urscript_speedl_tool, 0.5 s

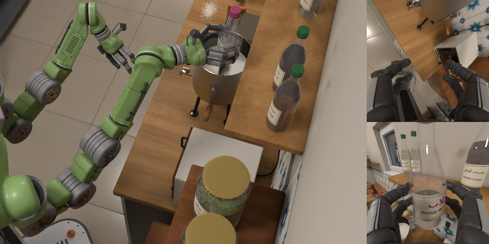R 179 1150 962, 93 6 37, 37 0 -93, 59, tips 18 -37 146, 18 38 146, -18 38 146, -18 -37 146. L -157 1533 1158, 49 84 -22, 58 -51 -64, 70, tips 18 43 146, 18 -43 147, -18 -43 147, -18 42 147. Camera 1946, 3 86 51, 100 -4 0

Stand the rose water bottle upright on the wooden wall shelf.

speedl(in_tool([0.030, 0.063, 0.175, 0.00, 0.00, 0.00]), a=5) # right
rq_move(166) # right
set_thumb([0.000, 0.000, 0.000]) # right
set_index([0.000, 0.000, 0.000]) # right
set_middle([0.000, 0.000, 0.000]) # right
set_ring([0.000, 0.000, 0.000]) # right
speedl(in_tool([0.000, 0.001, 0.001, 0.00, 0.00, 0.00]), a=5) # left
rq_move(112) # left
set_thumb([0.000, 0.000, 0.000]) # left
set_index([0.000, 0.000, 0.000]) # left
set_middle([0.000, 0.000, 0.000]) # left
set_ring([0.000, 0.000, 0.000]) # left
